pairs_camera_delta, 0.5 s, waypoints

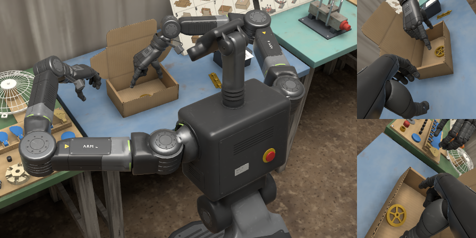R -119 -142 1730, -3 72 70, -88 32 -37, 72, tips 15 -12 123, 15 106 124, 6 44 74, -10 40 66, -21 38 61. L -303 -94 1604, 7 61 79, -58 67 -46, 50, tips 15 -14 124, 21 -79 125, 4 -80 126, -12 -79 122, -27 -82 109. Base. Camera 1211, 3 -72 -69

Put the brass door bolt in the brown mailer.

R: position x=+65 y=-22 z=+28 rotation rx=-0.1 ry=+2.0 rz=+1.7 grip=-28 thumb thumb_x=+0 thumb_y=+19 thumb_z=-2 index index_x=+0 index_y=-22 index_z=-7 middle middle_x=+0 middle_y=+0 middle_z=+0 ring ring_x=+0 ring_y=+1 ring_z=+0 little little_x=+0 little_y=+0 little_z=-1 | L: position x=+0 y=-1 z=+0 rotation rx=+0.0 ry=+0.0 rz=+0.1 grip=+1 thumb thumb_x=+0 thumb_y=+0 thumb_z=+0 index index_x=+0 index_y=+0 index_z=+1 middle middle_x=+0 middle_y=+0 middle_z=+0 ring ring_x=+0 ring_y=+0 ring_z=+0 little little_x=+0 little_y=+0 little_z=+0 | base forward=+0 left=+0 turn_left=+0.0
